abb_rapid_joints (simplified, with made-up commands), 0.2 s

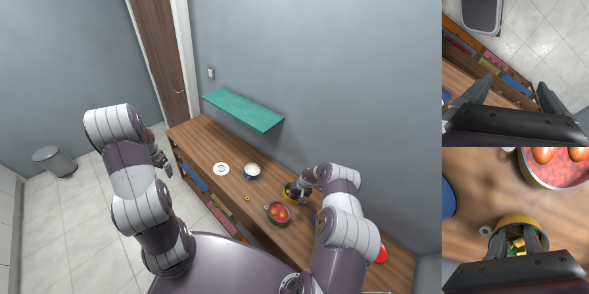R joints 9 59 24 65 1 31 -11, 530 -257 41, 1 1 -100, -4 100 0, 34. L joints 43 15 19 107 0 40 -43, 323 433 267, 0 0 -100, 0 100 0, 94. Torso joints 787. Base. Camera 20 26 865, 66 22 -72, 31 -95 0
T_ROB_R: MoveAbsJ [8.5,59.1,23.8,65.1,0.8,31.3,-11.4], v10, fine, tool0;
T_ROB_R: g_MoveTo 34.4;
T_ROB_L: MoveAbsJ [43.1,14.8,18.7,106.7,0.0,39.9,-43.0], v10, fine, tool0;
T_ROB_L: g_MoveTo 94.0;
Set_torso [787.1];
Set_base [0.0,0.0,0.0];

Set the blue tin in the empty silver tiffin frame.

T_ROB_R: MoveAbsJ [8.5,58.9,23.8,65.3,0.8,31.1,-11.3], v10, fine, tool0;
Set_base [0.1,-0.1,0.0];
